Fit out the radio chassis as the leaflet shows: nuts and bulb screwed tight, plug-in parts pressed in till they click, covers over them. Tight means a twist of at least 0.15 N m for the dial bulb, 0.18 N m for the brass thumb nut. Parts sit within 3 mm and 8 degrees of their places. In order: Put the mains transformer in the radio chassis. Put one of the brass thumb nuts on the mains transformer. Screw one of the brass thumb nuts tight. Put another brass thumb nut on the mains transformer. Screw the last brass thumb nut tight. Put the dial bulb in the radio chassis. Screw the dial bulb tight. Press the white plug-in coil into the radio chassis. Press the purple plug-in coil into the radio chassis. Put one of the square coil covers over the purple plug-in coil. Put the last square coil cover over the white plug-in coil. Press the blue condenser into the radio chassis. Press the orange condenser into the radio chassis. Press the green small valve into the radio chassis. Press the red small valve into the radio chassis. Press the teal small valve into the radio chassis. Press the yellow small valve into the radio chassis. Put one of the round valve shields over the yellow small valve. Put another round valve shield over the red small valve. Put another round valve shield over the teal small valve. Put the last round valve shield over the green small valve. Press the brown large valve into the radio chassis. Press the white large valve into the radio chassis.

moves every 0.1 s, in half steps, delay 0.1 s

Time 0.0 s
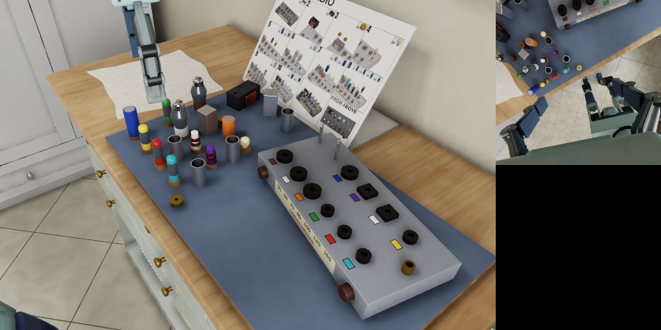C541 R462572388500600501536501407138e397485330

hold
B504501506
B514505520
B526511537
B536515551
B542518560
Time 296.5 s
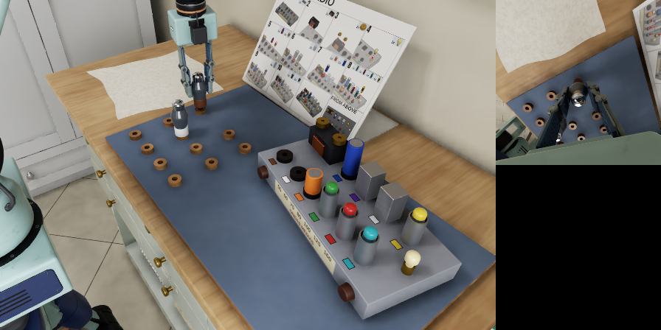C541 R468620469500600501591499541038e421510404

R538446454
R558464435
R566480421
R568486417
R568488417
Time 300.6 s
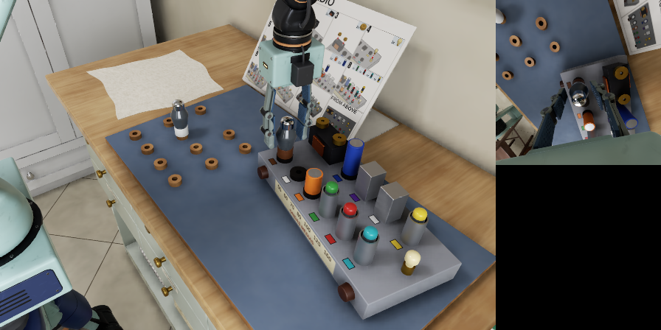C541 R518614409501600500591499541057e443504384

R500500500
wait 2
R500484500
R500462500
R498434500
R494420504500500500504
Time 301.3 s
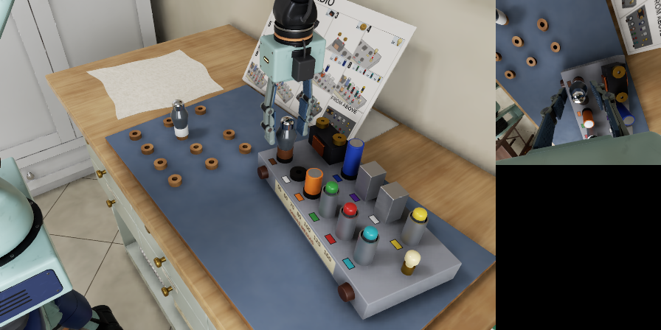C541 R518609409501600500591499541057e441501382

R473436517
R446468531
R426494542500500502500
R413506548e452484499
R411512549
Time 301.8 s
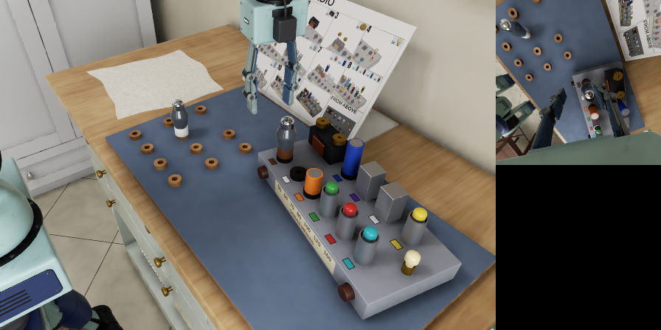C541 R503598418501600501591499541061e430496379

R411512551
R413512551
R411512551
R413512549
R411512549
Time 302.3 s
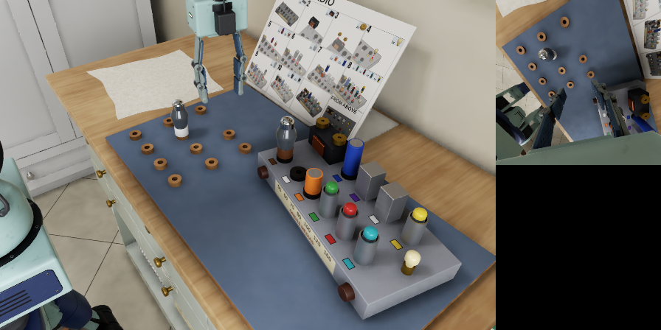C541 R478601432501600500591499541061e420493378

R413512549
R417514546
R440522533
R469528518e487506517
R487520509
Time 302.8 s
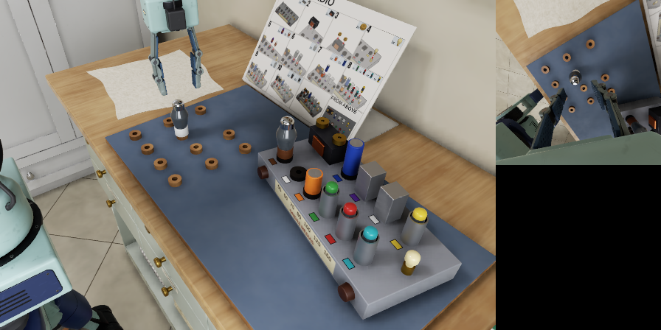C541 R460606442501600500591499541061e414493381

hold
R500500500
hold
R500502500
R500510500
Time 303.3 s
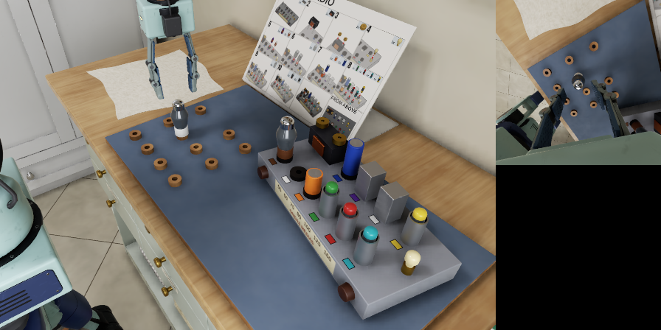C541 R460607443500600501591500541061e414494381

R500524500
R500542500
R500556500
R500562500
R500558500
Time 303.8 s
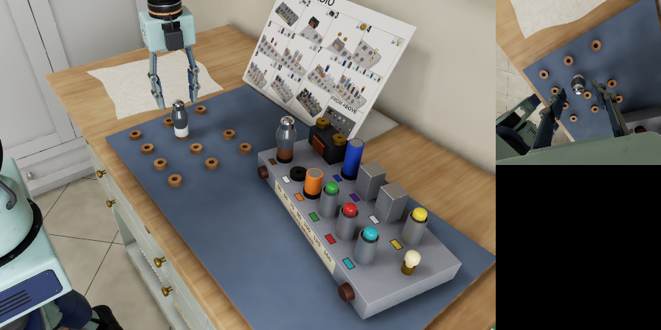C541 R460618443500600500591500541061e416497387

R500542498
R500526498
R500510500
hold
R500500500
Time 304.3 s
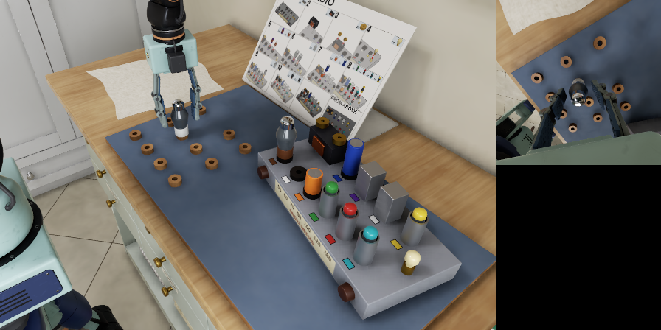C541 R460626443500600501591500541061e418499391

R500500500502500500460
R500500500500500500460
R500500500500500500460
R500500500500500500460
R500500500500500500490
